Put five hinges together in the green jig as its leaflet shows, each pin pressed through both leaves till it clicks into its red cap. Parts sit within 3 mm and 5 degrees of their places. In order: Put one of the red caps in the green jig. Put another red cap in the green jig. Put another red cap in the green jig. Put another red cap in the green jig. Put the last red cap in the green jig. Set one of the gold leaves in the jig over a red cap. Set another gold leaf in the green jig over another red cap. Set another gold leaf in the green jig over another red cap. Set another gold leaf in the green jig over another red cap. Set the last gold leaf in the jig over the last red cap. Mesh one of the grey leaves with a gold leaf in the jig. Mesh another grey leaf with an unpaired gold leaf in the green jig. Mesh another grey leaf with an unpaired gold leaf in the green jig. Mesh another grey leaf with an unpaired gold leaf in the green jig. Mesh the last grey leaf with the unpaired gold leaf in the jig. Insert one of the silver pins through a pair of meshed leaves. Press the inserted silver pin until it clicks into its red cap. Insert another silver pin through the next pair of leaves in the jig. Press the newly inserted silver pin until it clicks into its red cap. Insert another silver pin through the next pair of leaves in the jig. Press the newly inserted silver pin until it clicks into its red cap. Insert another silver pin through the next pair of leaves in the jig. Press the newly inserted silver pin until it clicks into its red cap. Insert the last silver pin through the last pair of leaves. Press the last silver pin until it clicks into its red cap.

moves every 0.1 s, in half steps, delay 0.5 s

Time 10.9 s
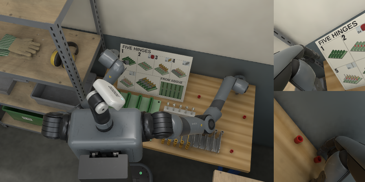C560 R644883472524597500518495598041t516507623i527585625m506544575r487540567e572819385 L463815474499600500500500400096t517513622i529394623m506393625r482393621e419832409

R501502496
R500498496t502501500
hold
hold
hold
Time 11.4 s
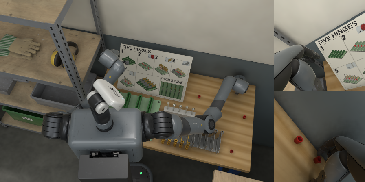C560 R644883472524597500518495598041t516507624i527585625m506544575r487540567e572819385 L463815474499600500500500400096t517513622i529394623m506393625r482393621e419832409

Rt499500500i500497500
Rt499506500i499491500
Rt499510500i499488500
Ri499488500
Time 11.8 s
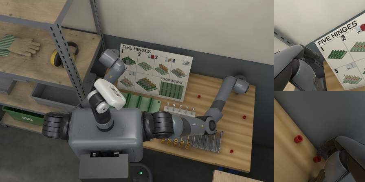C560 R645882471524597500518495598040t518508624i527585625m506544575r487540567e572819383 L463815474499600500500500400096t517513622i529394623m506393625r482393621e419832409

Rt500508500i500495500
Rt500503500i500498500
Rt500501499i499495499m500500499r500500499
Rt500499500i500498500m500500499r500501500
Rt500501500i500500501m500500501r500501500
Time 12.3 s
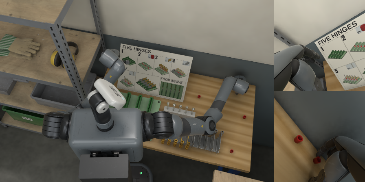C560 R645882471524597501518495598032t517512624i526578625m506544575r487540567e572819383 L463815474499600500500500400096t517513622i529394623m506393625r482393621e419832409

Rt500505500i500497500m500500499r500500499
Rt500502500i500499500m500500501r500499500
Rt500503500i500497499
Ri500502500r500500501
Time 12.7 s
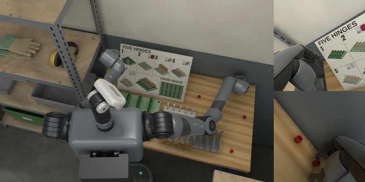C560 R645882471524597501518495598022t517519624i526571625m506544575r487540567e572819383 L463815474499600500500500400096t517513622i529394623m506393625r482393621e419832409

hold
hold
Rt500505500i500496500
hold
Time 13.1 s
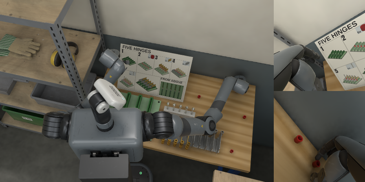C560 R645882471524597501518495598018t517522624i525568625m506544574r487540566e572819383 L463815474499600500500500400096t517513622i529394623m506393625r482393621e419832409

Rt500505500i500495500
Rt500504500i500495500
Rt500504500i500495500
Rt500504500i500495500
Rt500505500i500495500
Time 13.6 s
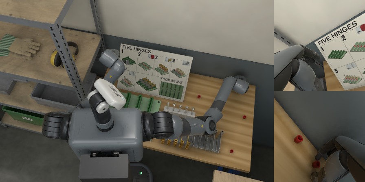C560 R645882471524597501518495598015t517525624i525568625m506544575r487540567e572819383 L463815474499600500500500400096t517513622i529394623m506393625r482393621e419832409

Rt500505500i500495500
Rt500503499i500497499m500500499r500500499
R500500500t501505498i500495498m500500497r500500497
hold
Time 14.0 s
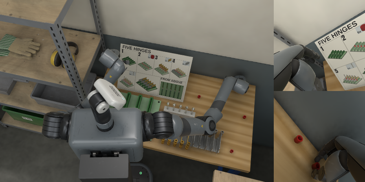C560 R645882471524597501518495598007t517530624i525562625m506544575r487540567e572819383 L463815474499600500500500400096t517513622i529394623m506393625r482393621e419832409

Rt501508498i499492498m500500497r500500497
Rm500500497r500500497
Ri499492498m500500497r500500497
Rm500500497r500500497
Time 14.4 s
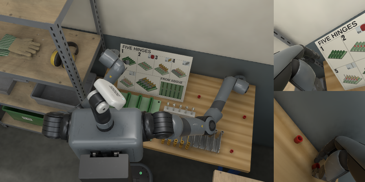C560 R645882471524597501518495598004t516531624i525560625m506544575r487540567e572819383 L463815474499600500500500400096t517513622i529394623m506393625r482393621e419832409

R500494500t502508498i499492497m500500497r500500497
R498484499m500500497r500501498
R495468490
R492450476m500501498r500501499
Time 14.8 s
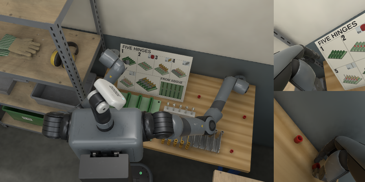C560 R645882472524597501518495598003t516532623i525559625m506544571r487540563e572819383 L463815474499600500500500400096t517513622i529394623m506393625r482393621e419832409

R492448469
R495460474
R497476486
hold
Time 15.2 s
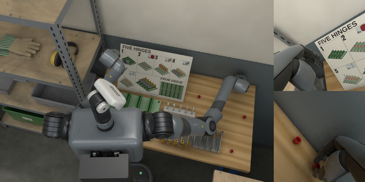C560 R644880471524597501518495598003t516532623i525559625m506544567r487541559e573819382 L463815474499600500500500400096t517513622i529394623m506393625r482393621e419832409

hold
hold
hold
B496500500
